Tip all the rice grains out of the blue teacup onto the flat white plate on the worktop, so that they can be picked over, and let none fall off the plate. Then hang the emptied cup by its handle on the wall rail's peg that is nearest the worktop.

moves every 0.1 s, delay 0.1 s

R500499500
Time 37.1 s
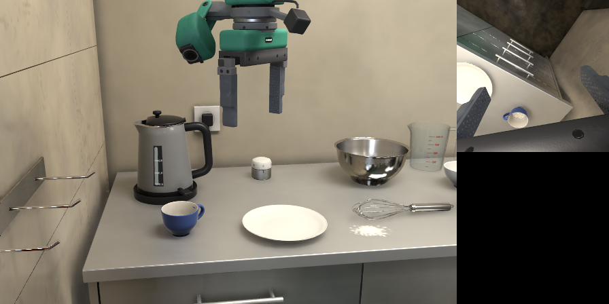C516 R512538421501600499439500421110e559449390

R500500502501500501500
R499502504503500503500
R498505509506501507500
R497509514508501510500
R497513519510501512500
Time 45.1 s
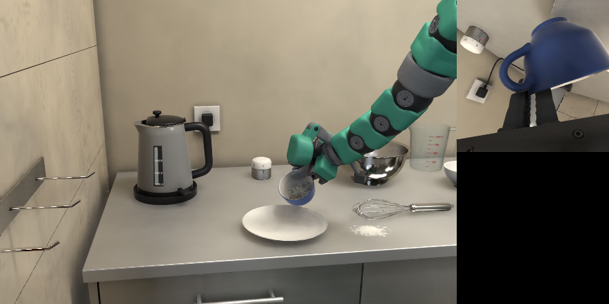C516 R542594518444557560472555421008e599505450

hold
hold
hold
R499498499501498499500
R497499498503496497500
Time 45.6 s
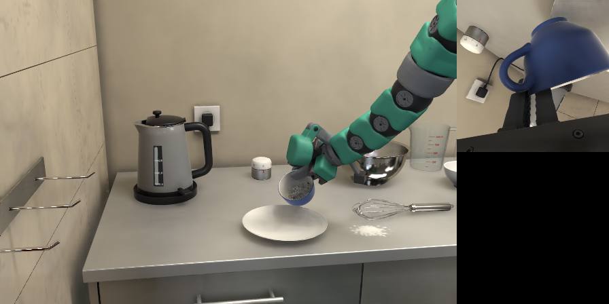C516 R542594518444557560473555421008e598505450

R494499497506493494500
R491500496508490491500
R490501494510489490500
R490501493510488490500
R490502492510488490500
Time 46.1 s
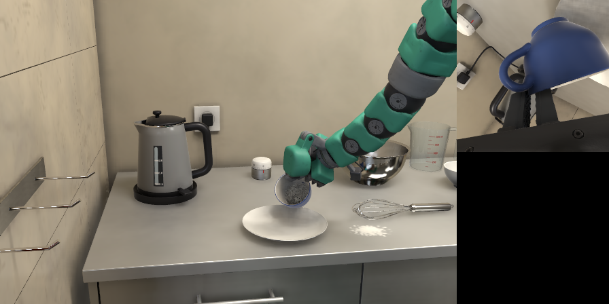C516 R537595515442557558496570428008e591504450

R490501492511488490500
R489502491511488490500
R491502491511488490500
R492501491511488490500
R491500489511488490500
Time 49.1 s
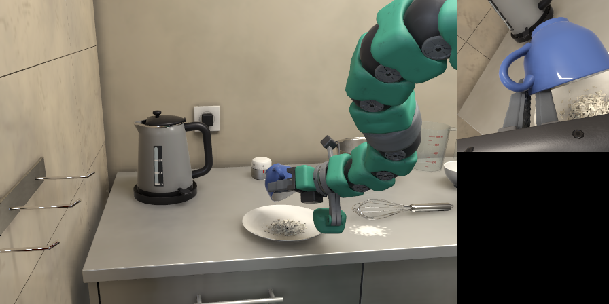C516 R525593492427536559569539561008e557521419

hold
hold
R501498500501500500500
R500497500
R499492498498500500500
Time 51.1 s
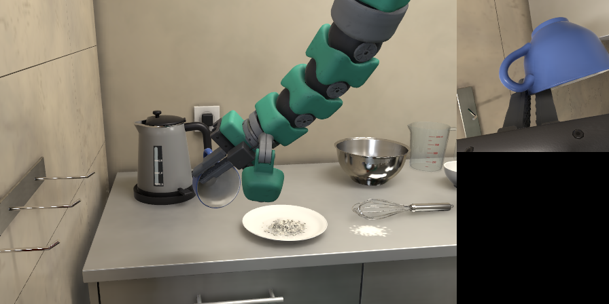C516 R486569443425562523566574512008e553478398

R462497461489500502500
R462497463490500502500
R464497467492500501500e487501498
R468496472494500501500
R475497479496500501500
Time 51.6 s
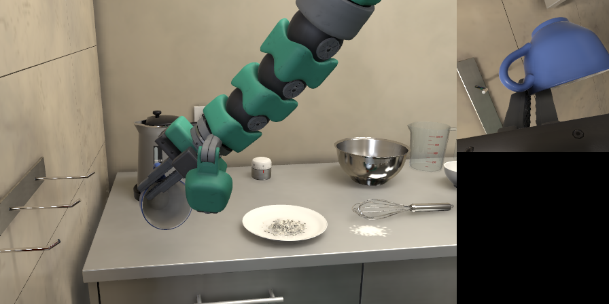C516 R464569422425565511565576497008e545477395

R481498485497500501500
R488499491
R493499495499500500500
hold
R500497500
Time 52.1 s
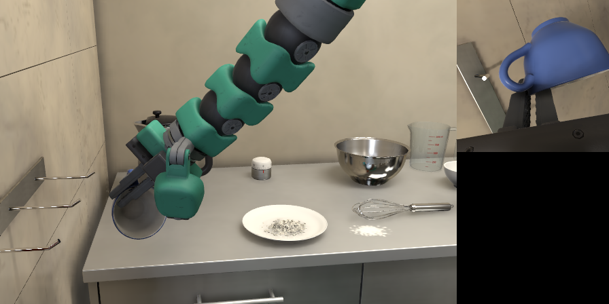C516 R458569417424565509565576494008e542478394

hold
hold
R497494499
R494490498
R488488497500499501500
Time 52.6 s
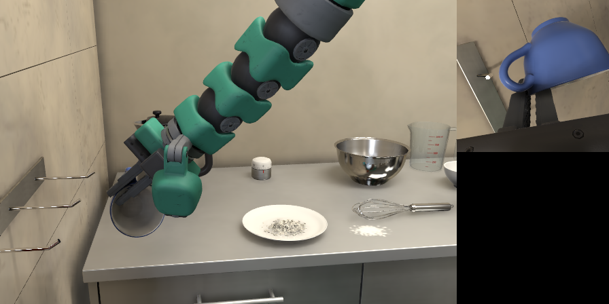C516 R457568417424565509564576494008e542477394

R482488497
R480492498
R480495497
R483497498
R486500498
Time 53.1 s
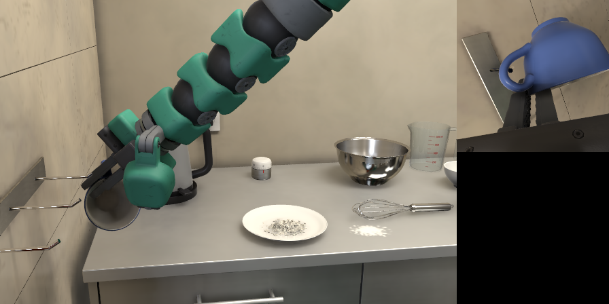C516 R447565415424564508564577494008e539478396

R489502498
R490502499
R490501499
R490500499
R490500499
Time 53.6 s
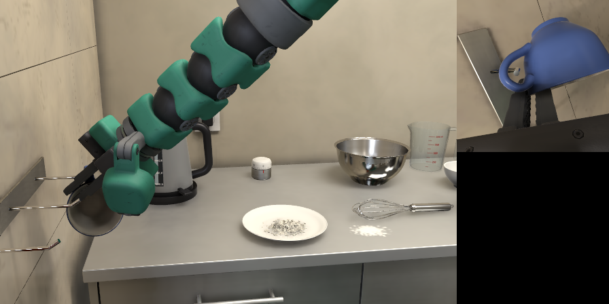C516 R440567414424564508564576494008e531481393

R492500499
R495500499
R498500500
hold
hold
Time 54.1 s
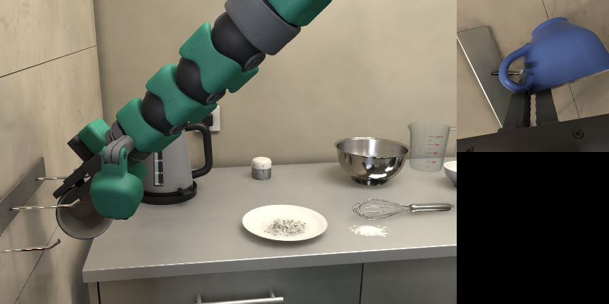C516 R437568414424564508564577495008e529483393

hold
R500499499500500500520
hold
hold
hold
R501498500
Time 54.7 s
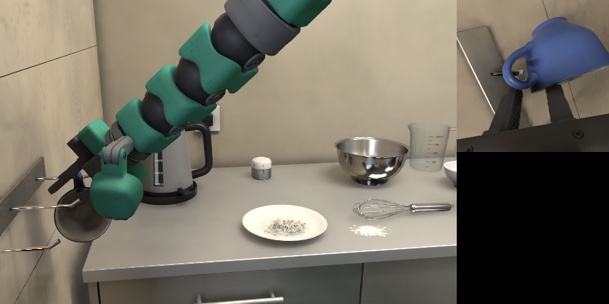C516 R437568414424564508564577494028e529483393

R503496500
R507494499
R513490498
R519485497
R527479498
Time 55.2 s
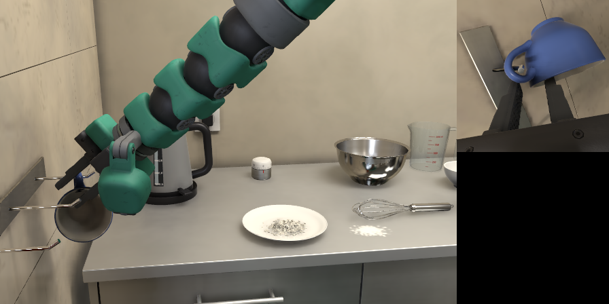C516 R441565414424564508564577494028e532481393

R534477498500500500540e533478501
R542477498500500500540e540477502
R545478498500500500540e542478500
R543482499500500499540e539480498
R538487499500499499540
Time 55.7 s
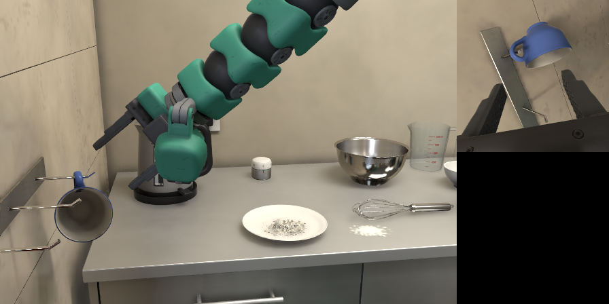C516 R461553413423563508563577494070e551469393

R527491500500499499525
R518496500
R508498500
hold
hold
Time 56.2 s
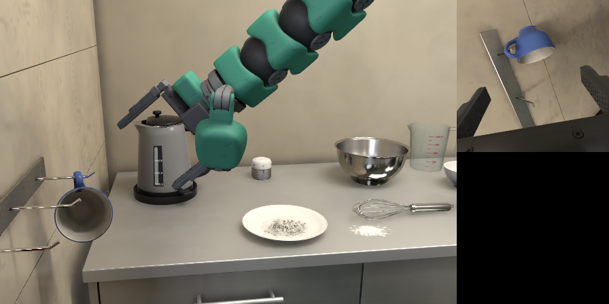C516 R472550414424564508564577495110e562464393

hold
hold
hold
hold
hold
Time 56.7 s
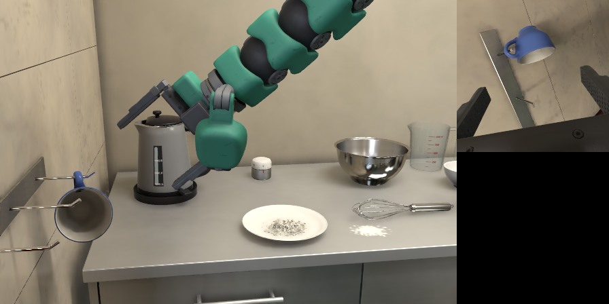C516 R472550414424564508564577495110e562464392

hold
hold
hold
hold
hold
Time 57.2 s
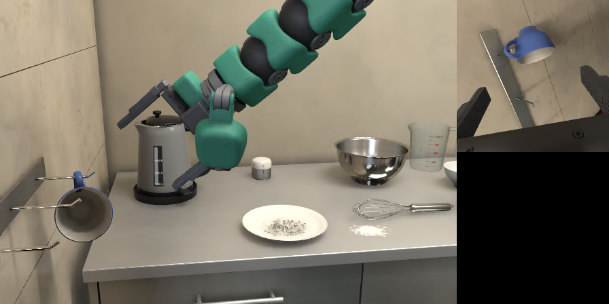C516 R472550414424564508564577495110e562464392

done
